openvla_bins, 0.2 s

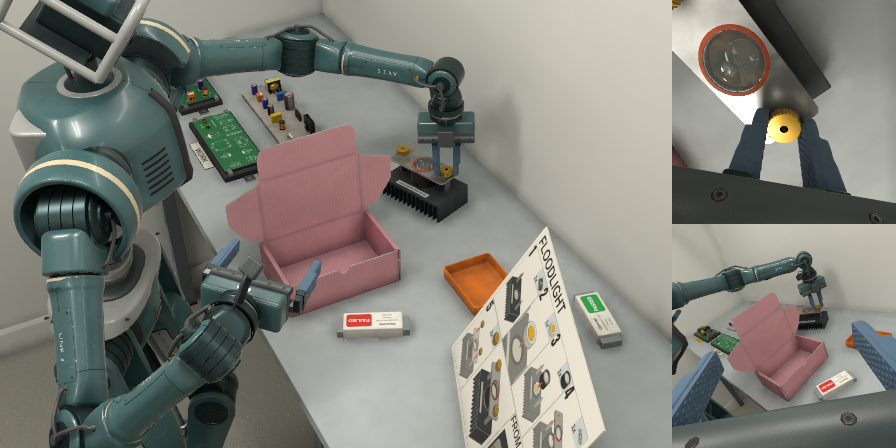R -86 49 1370, 32 -50 80, 94 24 -22, 110. L 224 -113 2015, 7 80 60, 99 0 -12, 26. Base. Camera 1267, -7 -79 -61

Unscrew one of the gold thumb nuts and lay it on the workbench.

128 128 128 128 128 128 255 128 128 128 123 62 78 0 128 128 128
